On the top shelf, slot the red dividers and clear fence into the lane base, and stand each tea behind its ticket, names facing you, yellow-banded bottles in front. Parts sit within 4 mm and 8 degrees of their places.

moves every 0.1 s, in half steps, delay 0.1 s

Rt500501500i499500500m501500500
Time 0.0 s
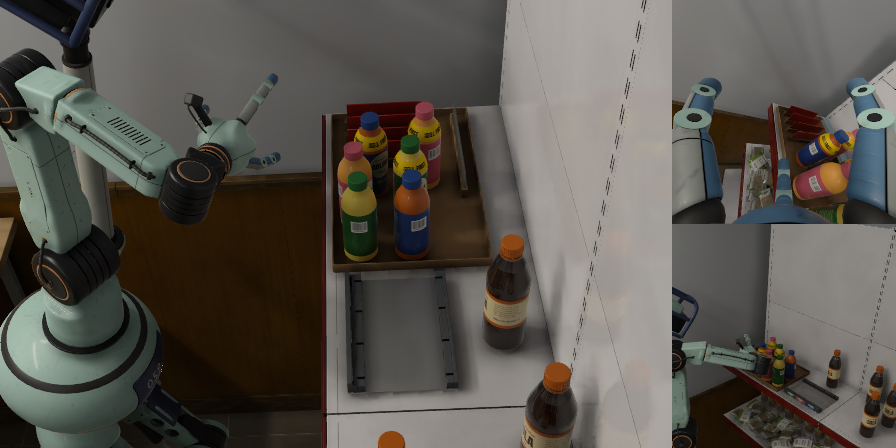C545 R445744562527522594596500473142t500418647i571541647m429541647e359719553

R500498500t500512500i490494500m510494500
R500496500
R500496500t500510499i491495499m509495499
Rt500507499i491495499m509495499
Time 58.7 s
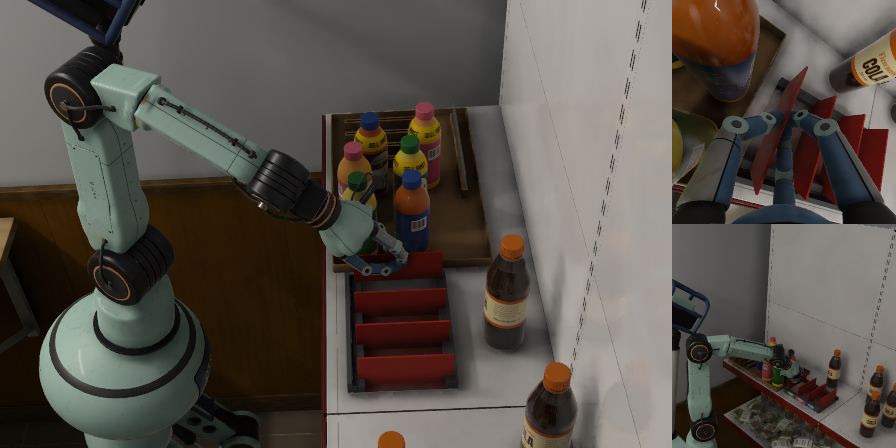C545 R504781512569572500502499400000t500491646i505504646m495503646e386719552

R500512500
R500512500
R500512500
R500510500
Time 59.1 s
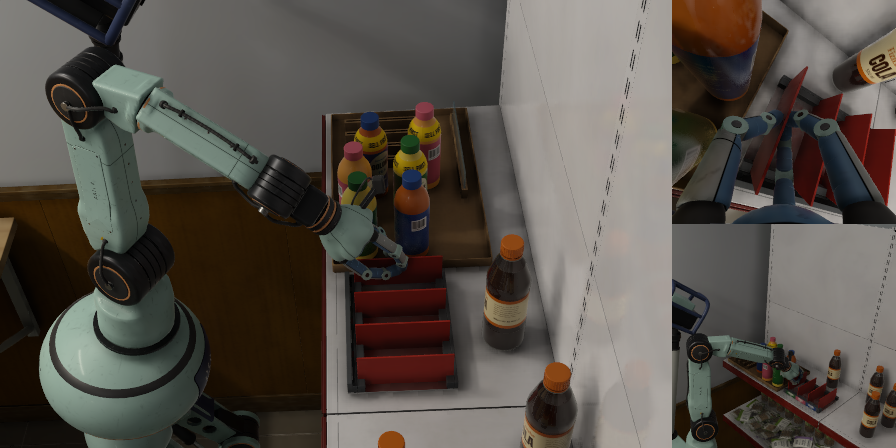C545 R504783512569572500502499400000t500491646i505504646m495503646e387719551

R500506500
hold
R500502500
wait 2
Rt500514492i482489487m517490487
Rt500501499i498499499m502499499
Rt500498500i501501500m498501500
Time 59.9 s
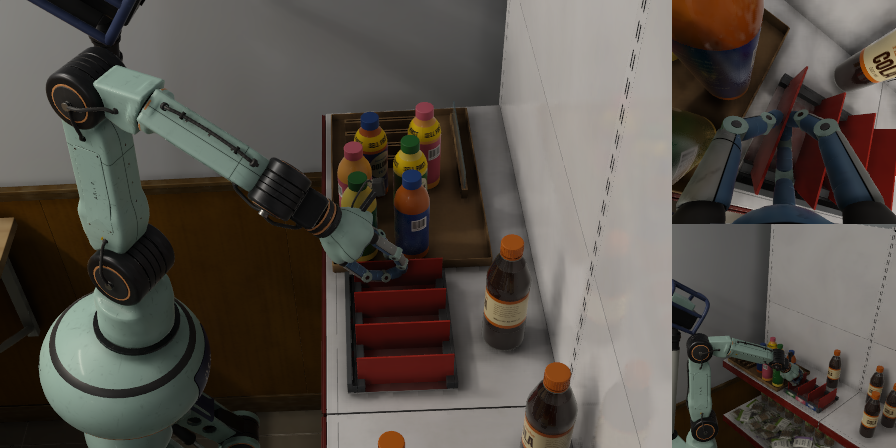C545 R504784512569572500502499400000t500490646i505504646m494504646e387719551

R500502500t500496500i503502500m497502500
Rt500494500i507504500m493503500
Rt500493500i507503500m494503500
Rt500497500m495503500
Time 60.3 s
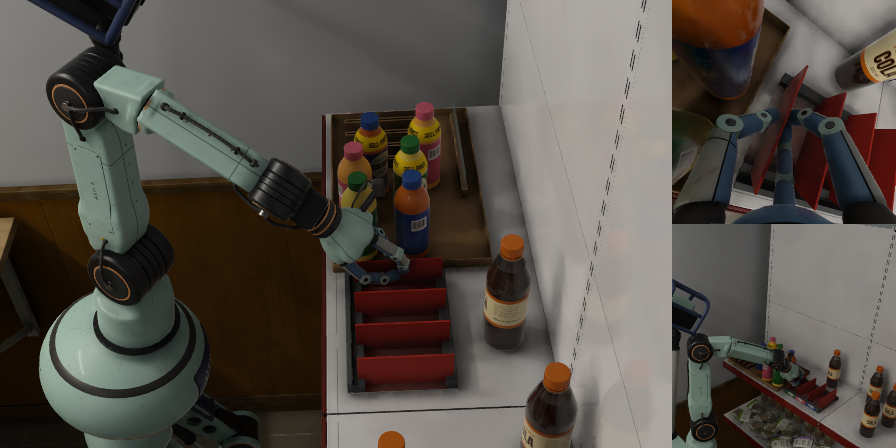C545 R504784512569572500502499400013t500483646i511507646m489507646e387719551

Ri503501500
Rm498501500
Ri501500500
hold
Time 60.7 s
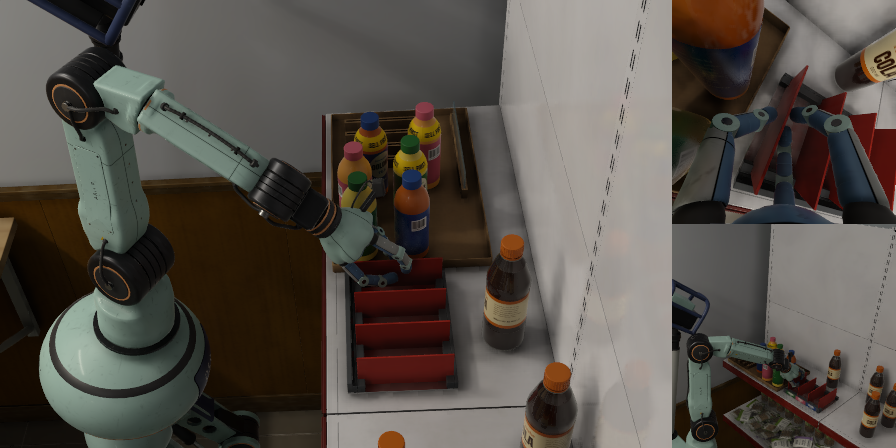C545 R504784512569572500502499400017t500483646i514508646m486509646e387719551

hold
hold
R500496500
R500480500500500498500e498482500
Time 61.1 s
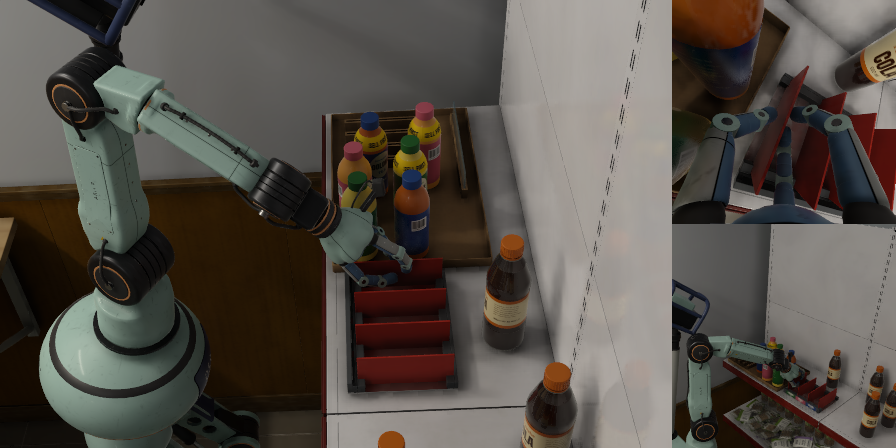C545 R504784512569572500502499400018t500483646i514508646m485509646e387719551

R502464500e498464498
R504458501e500452498
R504474501e501460496
Re502474498
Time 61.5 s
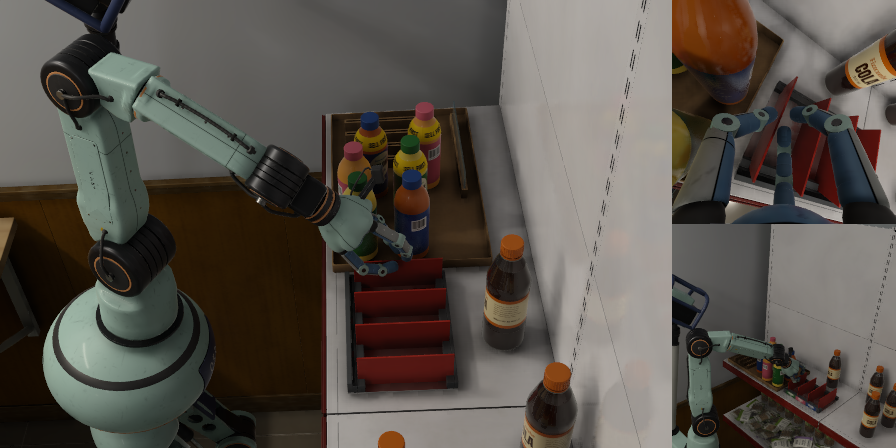C545 R505776512570571500502498400018t500483646i514508646m485509646e386710551

R496502499
hold
hold
hold
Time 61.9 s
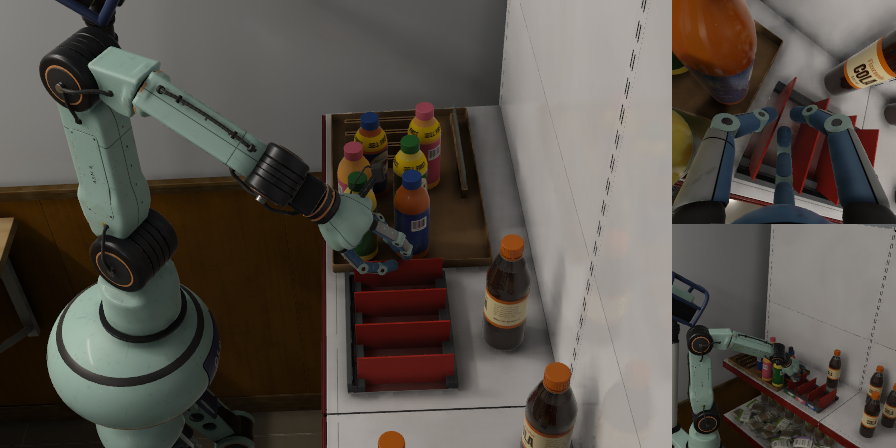C545 R504776512570572500502498400018t500483646i514508646m485509646e387709551

R502496500500500502500
R502482502498496502500
R503462505496490503500
R506434511495476507500
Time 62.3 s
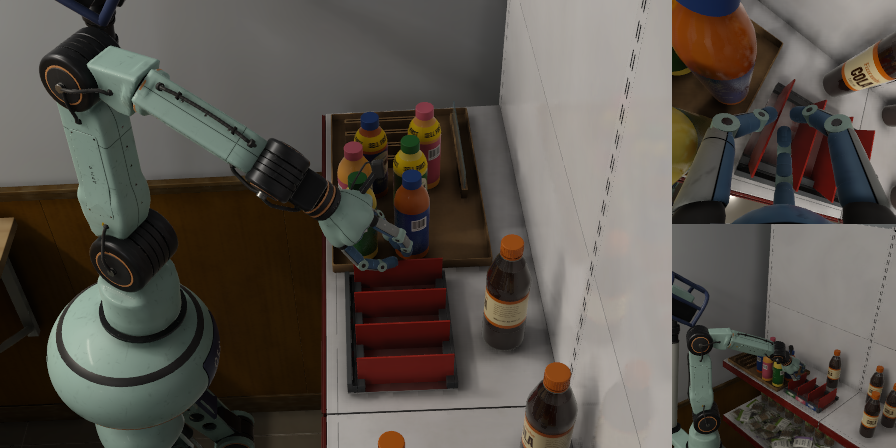C545 R504772512569573502505497400018t500483646i514508646m485509646e387709551

R510416518492464512500
R515406526489454515500
R521408535489450515500
R528422549487448515500
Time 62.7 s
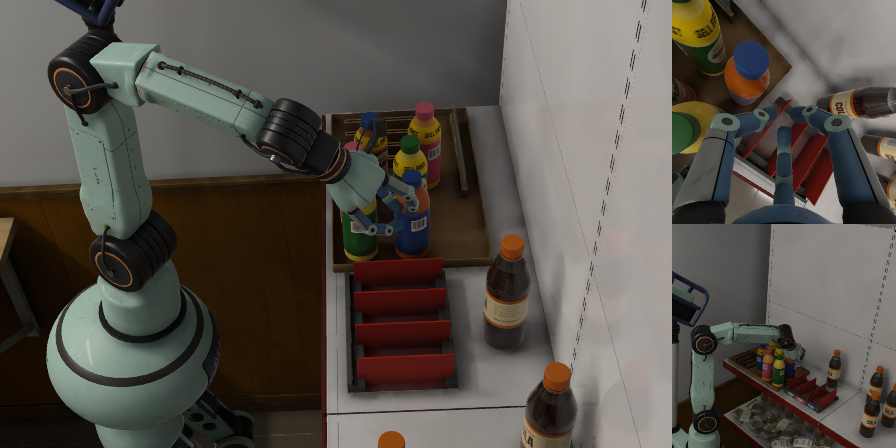C545 R507753518558580516536492407018t500483646i514508646m485509646e393709547

R533440563487450515500
R531462565488460513500
R528480558492470510500
R525492554493474507500
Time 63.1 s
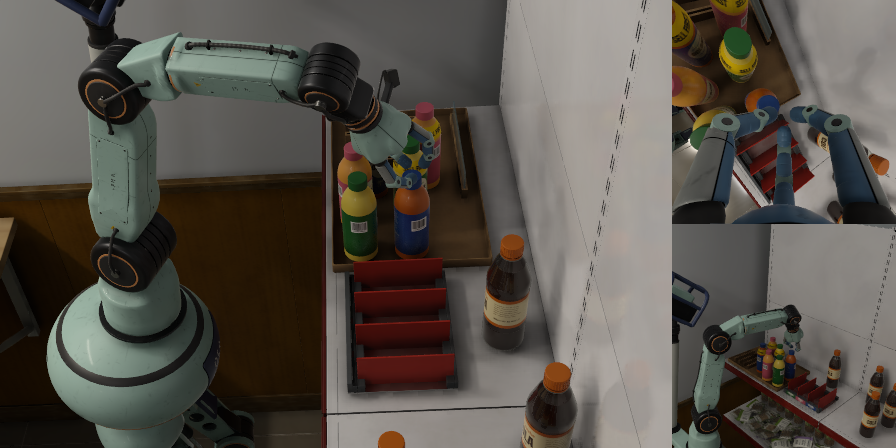C545 R512744531544587523563488423018t500483646i514508646m485509646e405711543

R525496554493474507500
R532496567489470508500
R540498586486464511500
R543500593484464513500
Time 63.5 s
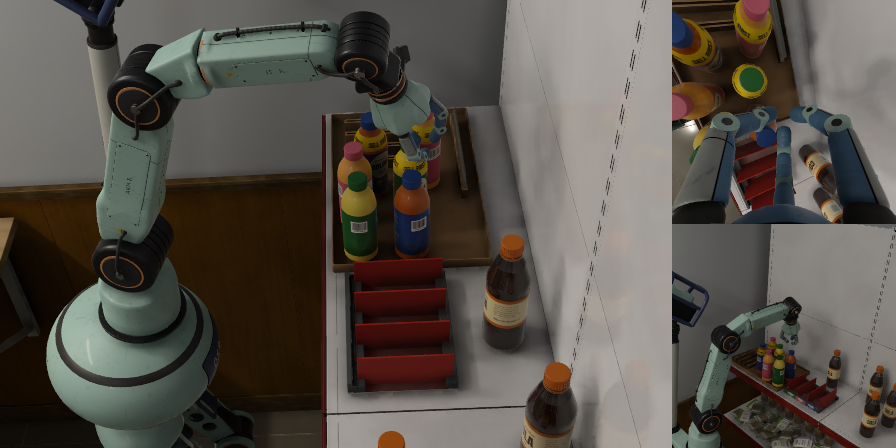C545 R518743546533592524579487440018t500483646i514508646m485509646e417714542

R543502591484466513500
R533504573487472509500
R525504556491478506500
R523506553491480506500
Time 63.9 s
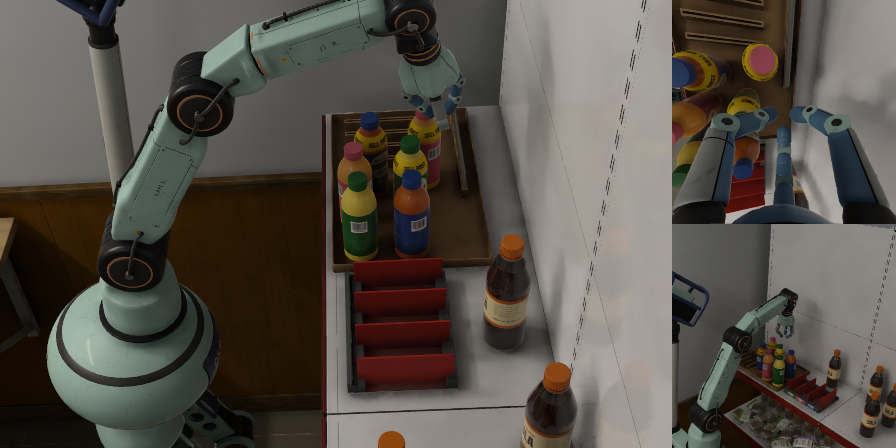C545 R525744562521596519591488460018t500483646i514508646m485509646e435722547

R526514558489478508500
R533532573487474505500
R537550582484470499500
R532570577482470502500
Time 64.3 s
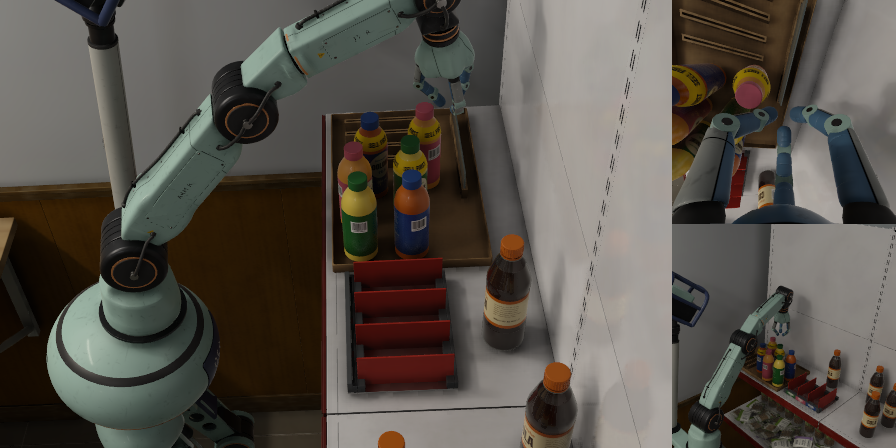C545 R532751577515598512597488480018t500483646i514508646m485509646e449732556

R527584564483474505500
R525590552485478509500
R518586541487482509500
R511572526492488510500
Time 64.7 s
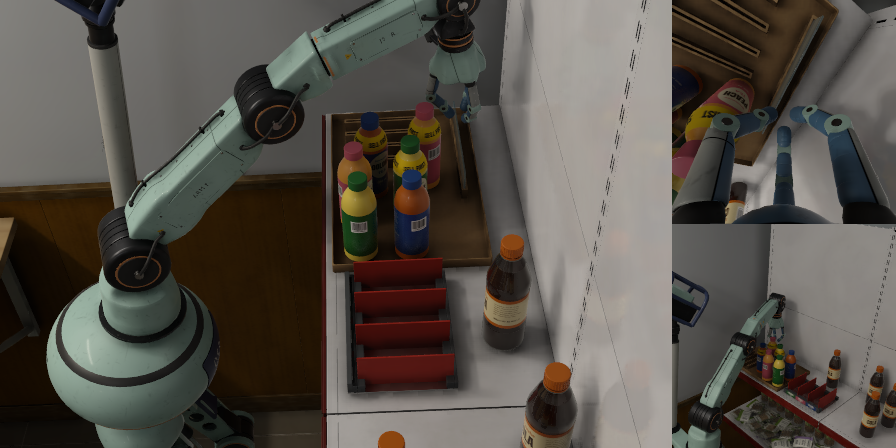C545 R537769589508600502600492498018t500483646i514508646m485509646e455741564

R504548511496496509500
R503526504497500505500
hold
hold
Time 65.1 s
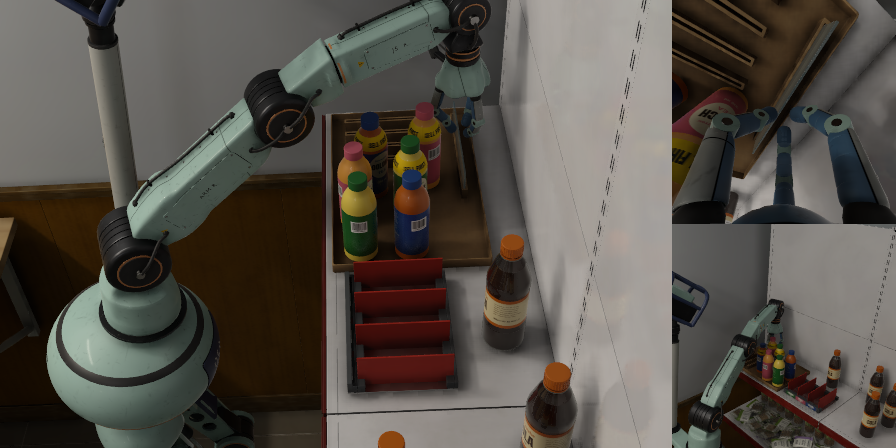C545 R537776591503600500600497500018t500483646i514508646m485509646e458744566

hold
R502508500500498502500
R504520501501498504500
R502526502
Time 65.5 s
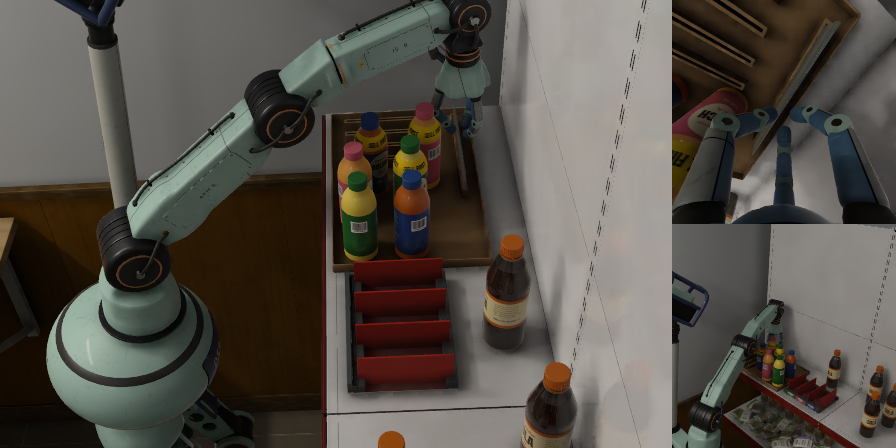C545 R538778591502600500600498501018t500483646i514508646m485509646e459745566

R500526500
R498524500500500500500
R500522500
R500514500
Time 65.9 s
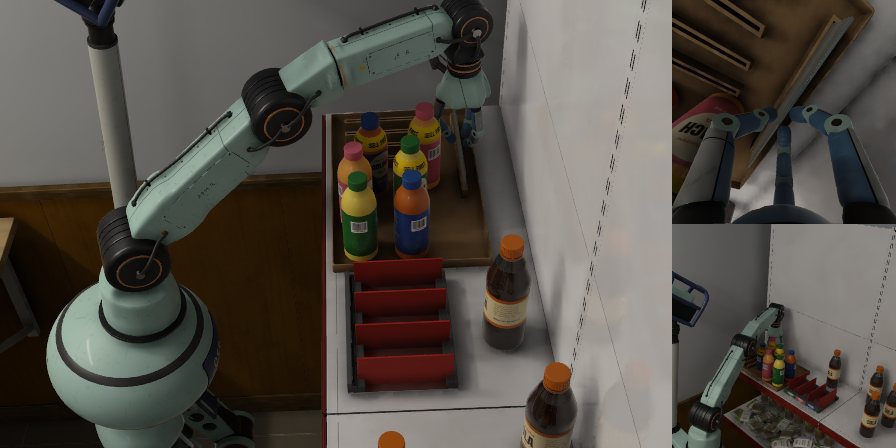C545 R538784591502600500600498501018t500483646i514508646m485509646e457743566

hold
hold
R500500500t500504500i496498500m503498500
hold
Ri496498500
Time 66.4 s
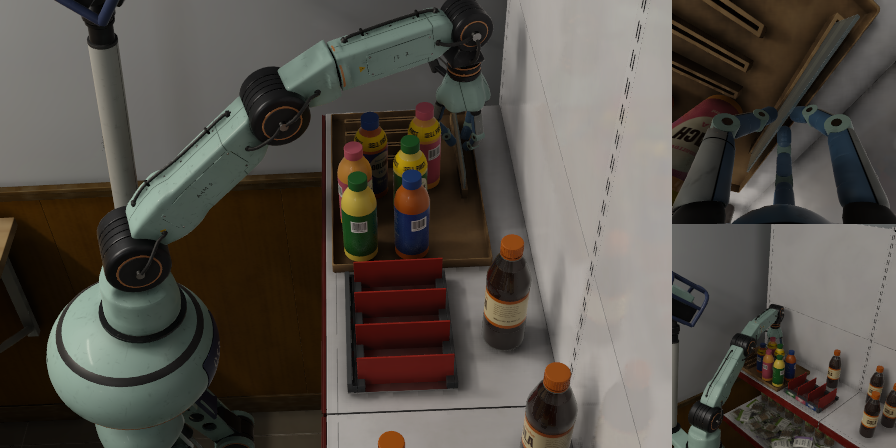C545 R538784591502600500600498501014t500485646i513507647m487508646e456742566

Rt500504500i496498500m503498500
Ri496498500m503498500
Rt500504501i496497500m503498501
Rt500499500i495497499m504498500
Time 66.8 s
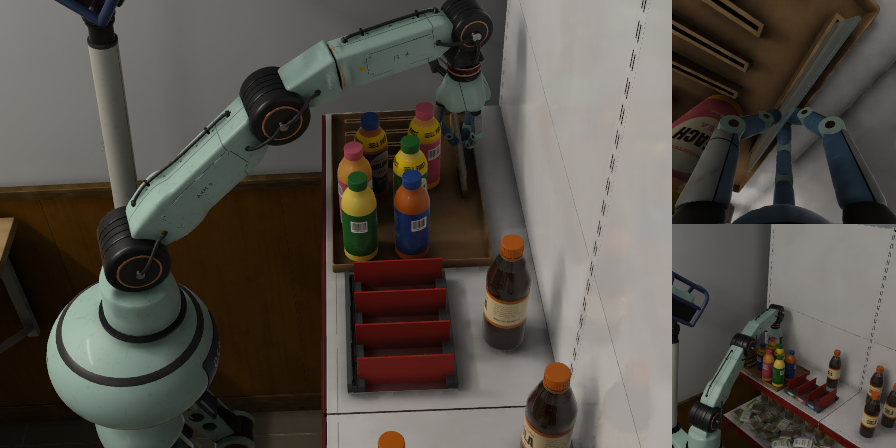C545 R538784591502600500600498501006t500488646i509505647m490506646e456742566

Ri495497500m504497500
Rm505497499
Rt500502500i498498499m502499499
Rt500512495i487492490m513493491
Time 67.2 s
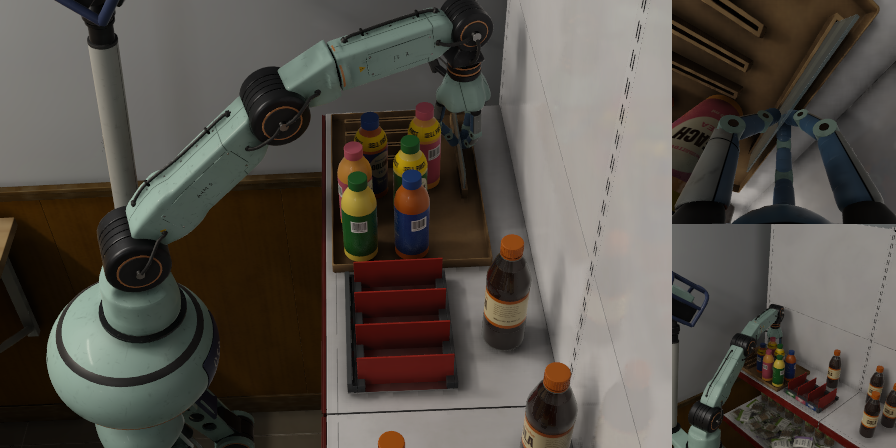C545 R538784591502600500600498501003t500487647i506504648m492504647e456742566

Rt500521488i476486479m524487480
R500498500t500526483i470482471m530483473
R500488500
R500476500
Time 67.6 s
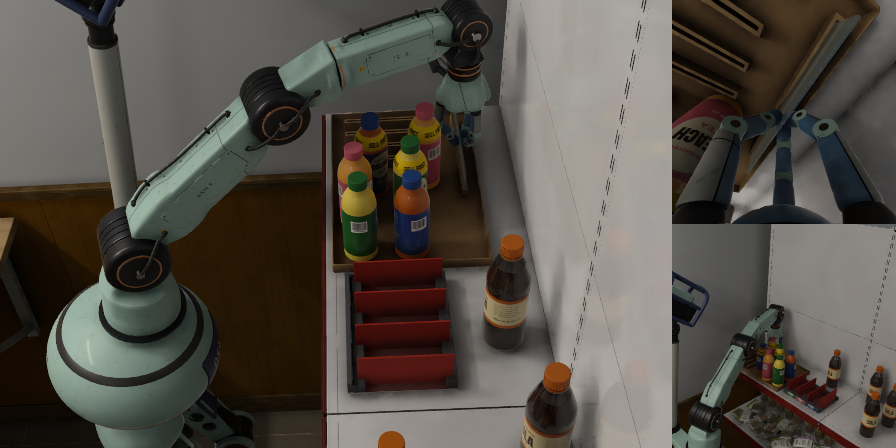C545 R538784591502600500600498501000t500490646i504503646m494503645e457743566

R500462498500500498500
R497450496501500496500i471483473
R489434486502500491500
R480422473502500489500
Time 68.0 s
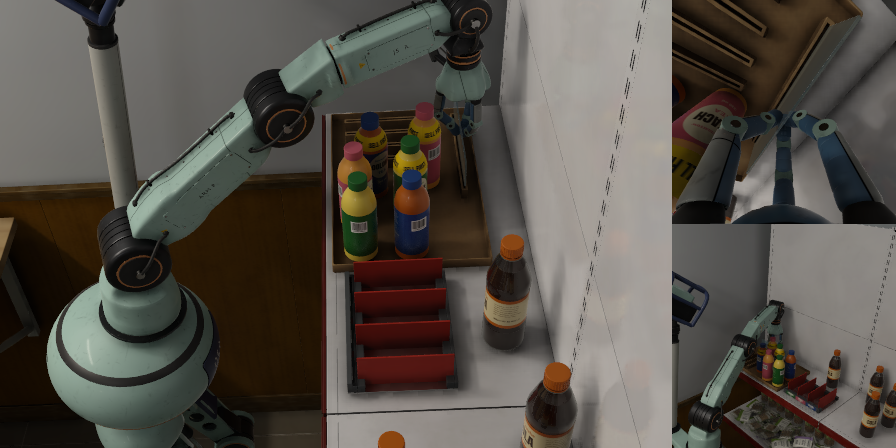C545 R537775590504600501600496501000t500490646i504503646m494503645e457742565

R472410463502500489500
R471406459504500489500
R471406457504500487500
R468408451501500485500
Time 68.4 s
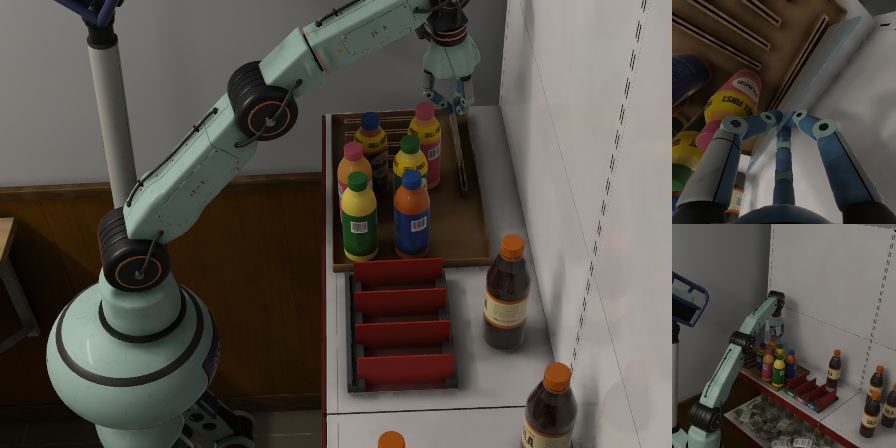C545 R532755582513599503599487500000t500490646i504503646m494503645e449734560

R464418444500500490500
R460428432499500494500
R460448420498500500500
R458466411496500509500
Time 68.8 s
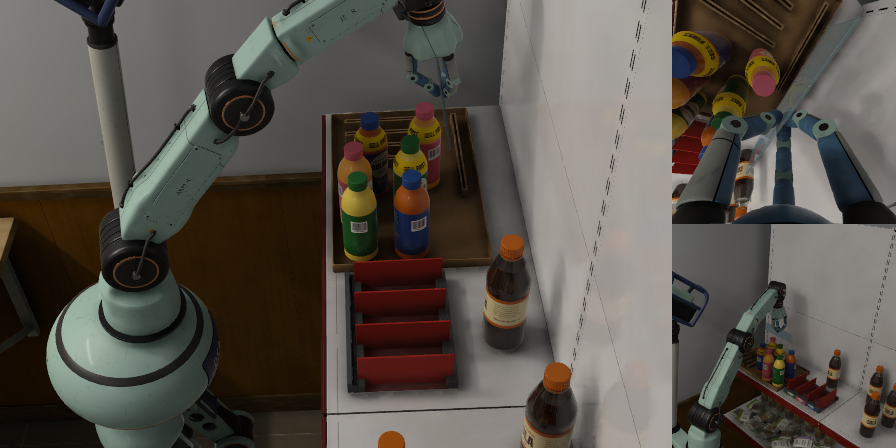C545 R524738569520598503598480501000t500490646i504503646m494503645e441726553

R457482407494502513500
R454492403494502513500
R452496402496500513500
R452496402498500511500
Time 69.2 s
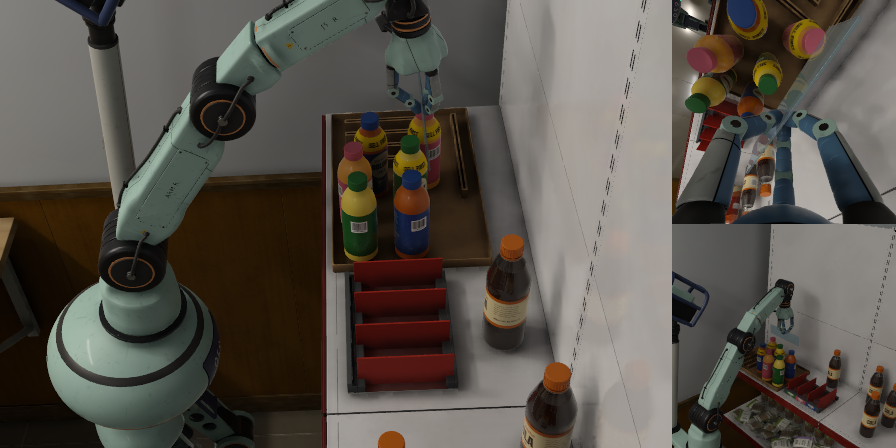C545 R514735548512599500599488501000t500490646i504503646m494503645e436722545

R454500403498500509500
R452502403498500509500
R450502402497500507500
R452502403499500506500
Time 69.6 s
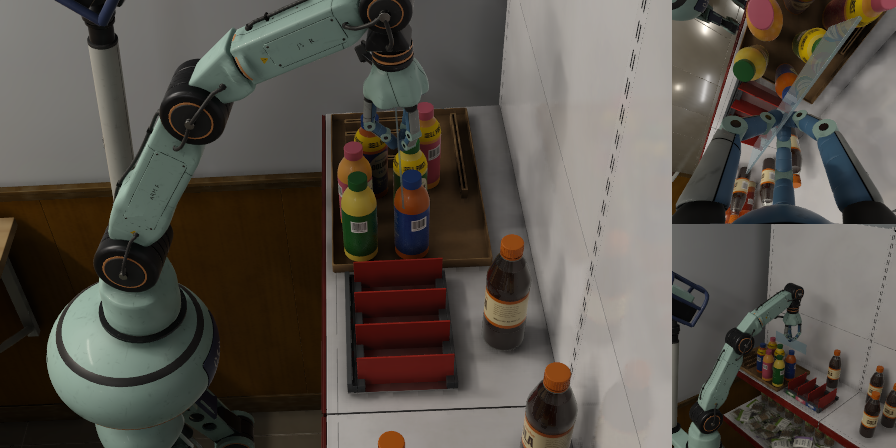C545 R504735527505600500600495501000t500490646i504503646m494503645e428718539

R452506402499500506500
R455514405499500506500
R456526411499500506500
R460542422
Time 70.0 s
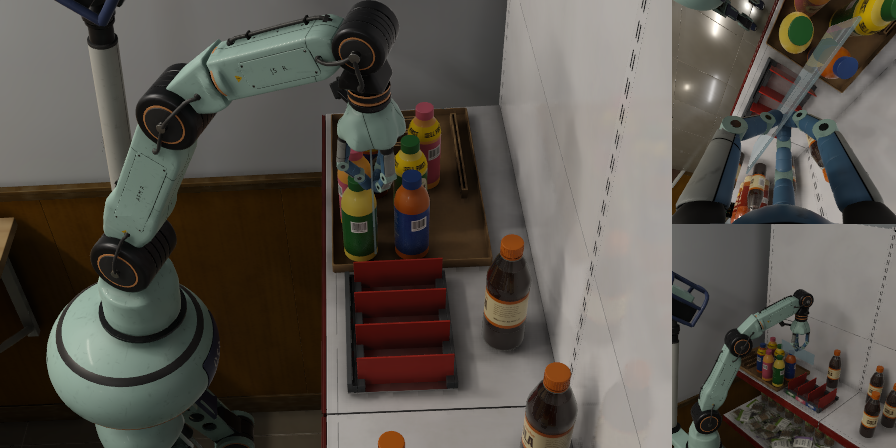C545 R494737506501600500600499501000t500490646i504503646m494503645e422717534

R467564437
R471580449
R478592460
R481598467
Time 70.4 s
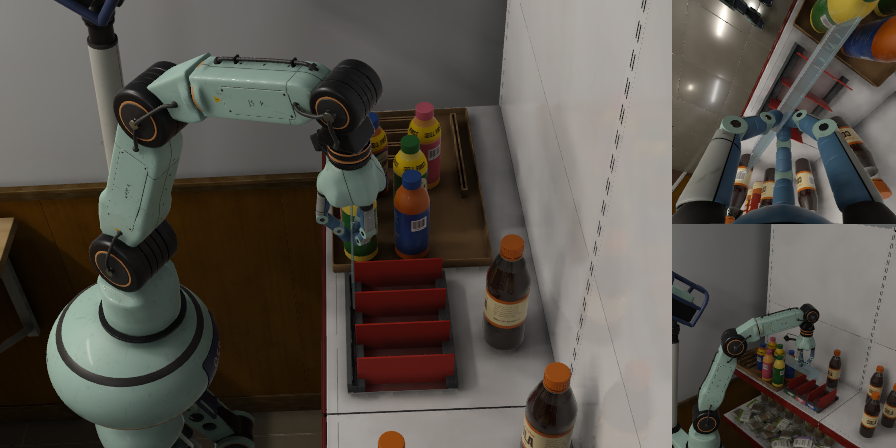C545 R487752493500600500600500501000t500490646i504503646m494503645e415714534

R487592476
R491580484
R495564493
R498544498
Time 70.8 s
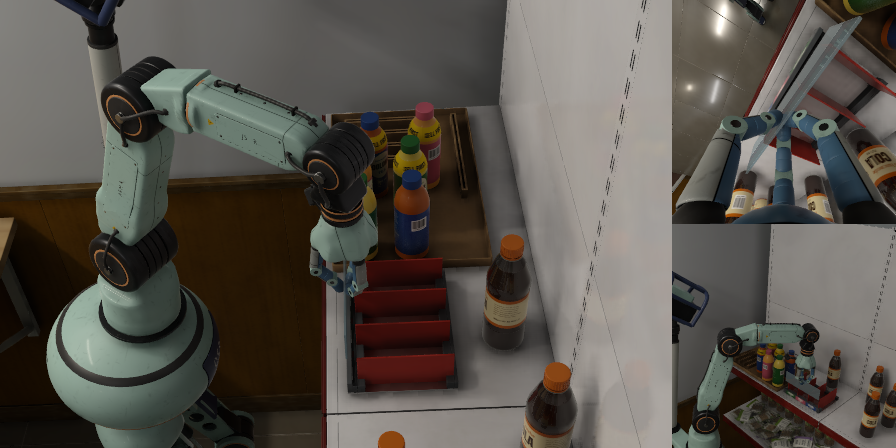C545 R484771488500600500600500501000t500490646i504503646m494503645e412713535

R500522500
hold
hold
hold
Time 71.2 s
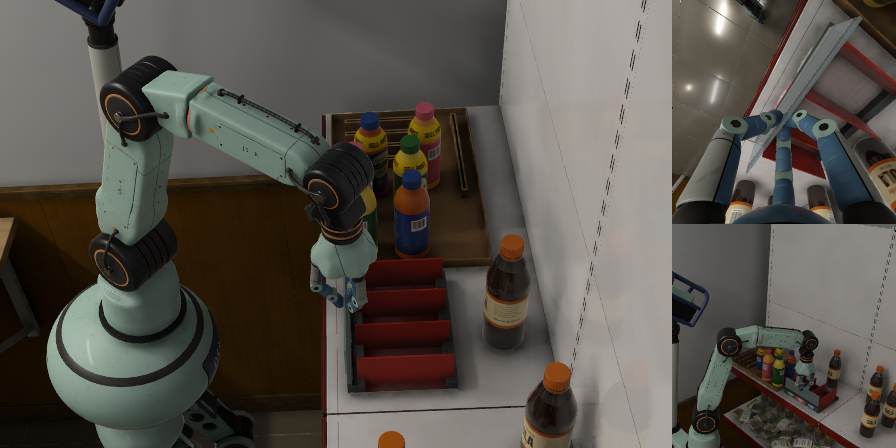C545 R484775488500600500600500501000t500490646i504503646m494503645e412713535

R502500500
R506502501
R511504502502498500500
R513504502502498498500
R510504500502498498500
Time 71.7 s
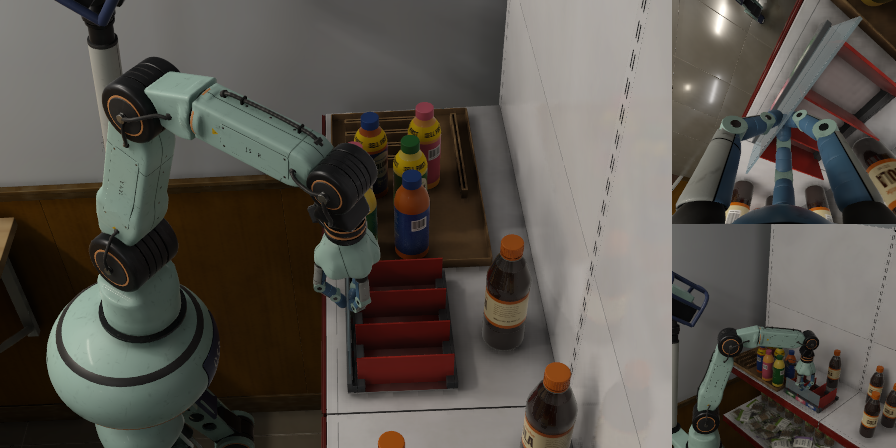C545 R486776488501600500600499502000t500490646i504503646m494503645e413713535

R506504501
R502506500
R500510500
R500510500
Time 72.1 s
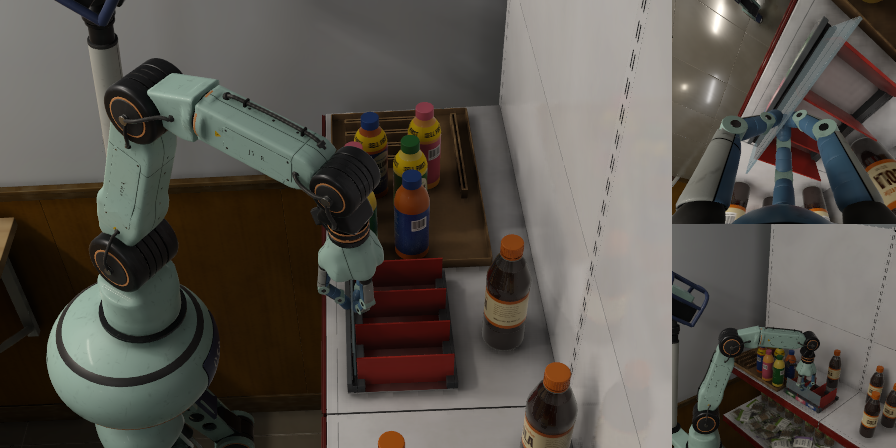C545 R487777488501600501600499502000t500490646i504503646m494503645e414714534

R496508501
R494508499
R494508499
R498510500
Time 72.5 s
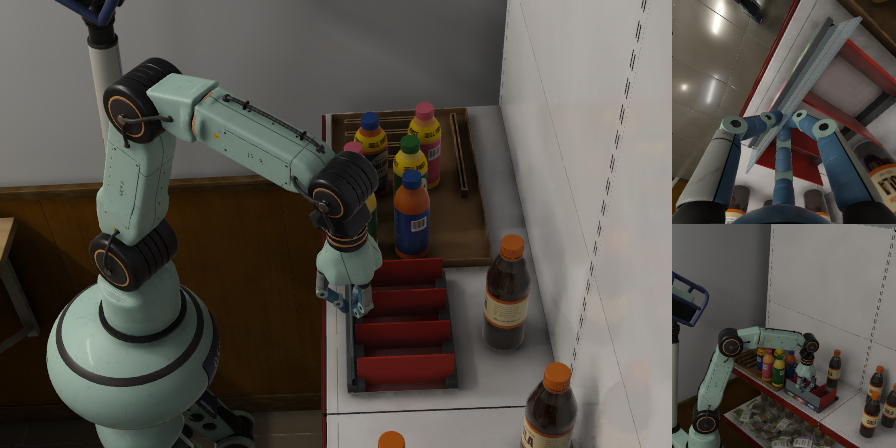C545 R486779488501600501600499502000t500490646i504503646m494503645e413713535

R500510500
R500512500
R500512500
R500512502
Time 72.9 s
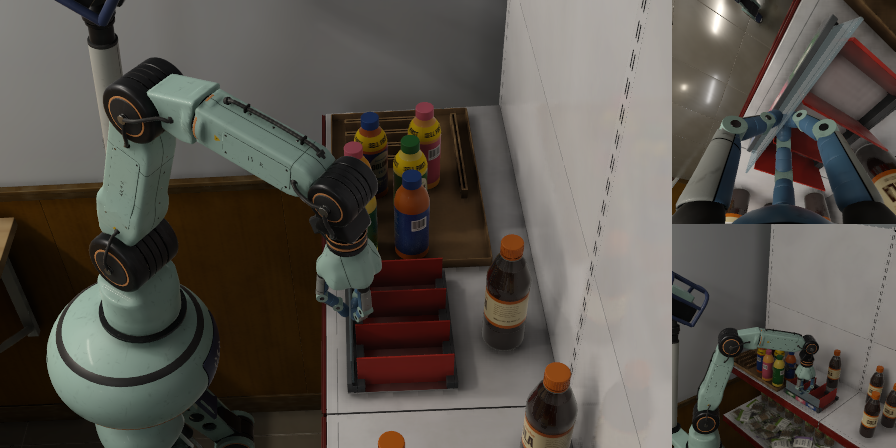C545 R486782488501600501600499502000t500490646i504503646m494503645e413713535

R500512502
R501512504
R501512504
hold
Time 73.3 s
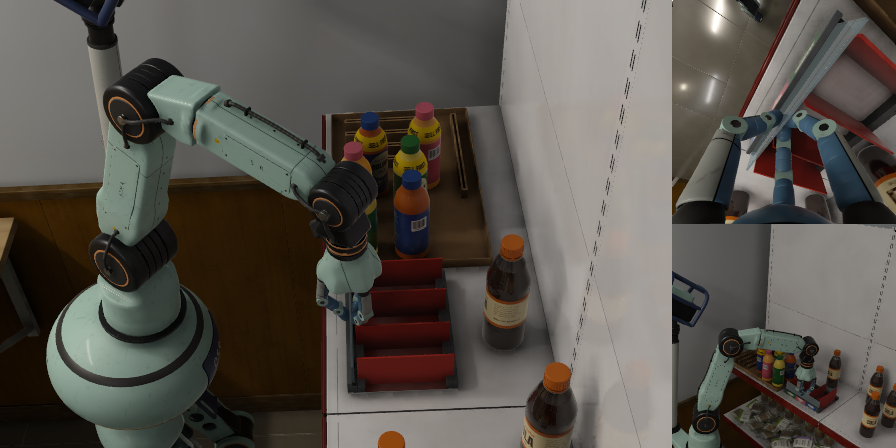C545 R486783487502600501600498502000t500490645i504503646m494503645e414713534

R501498504
R500488500
hold
hold
